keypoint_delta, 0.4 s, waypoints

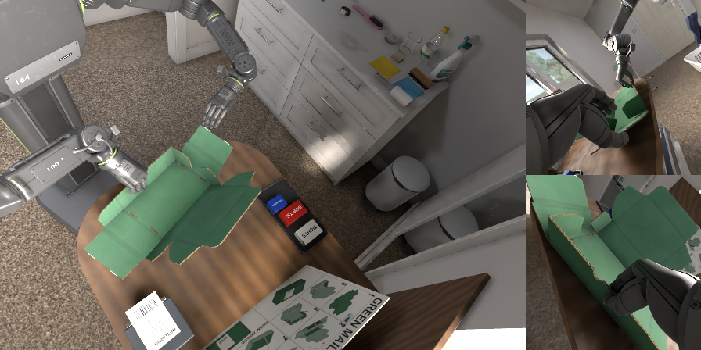R -189 839 399, 2 100 0, 94 -2 -35, 0, tips 14 31 103, 17 41 104, 3 39 103, -11 38 102, -23 40 92. L -3 768 615, -23 89 -39, 45 45 77, 42, tips 12 -12 104, 17 -67 105, 3 -67 105, -10 -67 102, -23 -69 92. Base. Camera 888, 19 86 48, 98 -22 0

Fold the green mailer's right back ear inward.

R502507499497500501497500501t502528485i499484492m500495498r500500500l500500500 L452470449518503532552533533t500494500i500507500m500506500r500507500l500506500 B500500500
